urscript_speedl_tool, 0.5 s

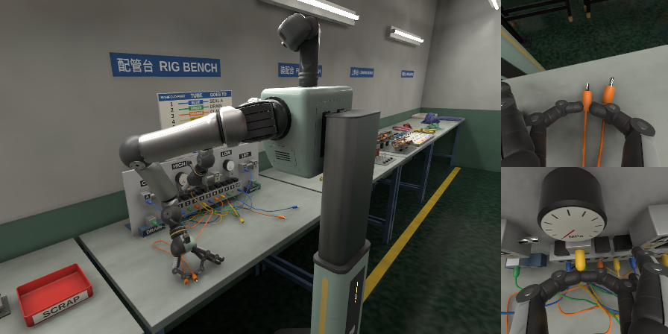R -295 486 1193, -43 80 43, 70 0 71, 0, tips 0 -12 127, 23 77 145, 0 0 128, -23 78 145. L -204 630 780, 42 74 -53, -85 12 -51, 7, tips 0 16 130, 23 -103 129, 0 -9 132, -23 -99 132. Base. Camera 637, -1 29 96, 100 2 0

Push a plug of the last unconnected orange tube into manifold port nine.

speedl(in_tool([-0.021, -0.006, -0.018, 0.00, 0.00, 0.00]), a=5) # right
rq_move(198) # right
set_thumb([0.000, -0.063, 0.023]) # right
set_index([0.000, 0.040, -0.024]) # right
set_middle([0.000, 0.092, 0.039]) # right
set_ring([0.000, 0.040, -0.024]) # right
speedl(in_tool([-0.001, 0.000, -0.001, 0.00, 0.00, 0.00]), a=5) # left
rq_move(255) # left
set_thumb([0.000, 0.000, 0.000]) # left
set_index([0.000, 0.000, 0.000]) # left
set_middle([0.000, 0.000, 0.000]) # left
set_ring([0.000, 0.000, 0.000]) # left
set_base([0.001, 0.000, -0.001])
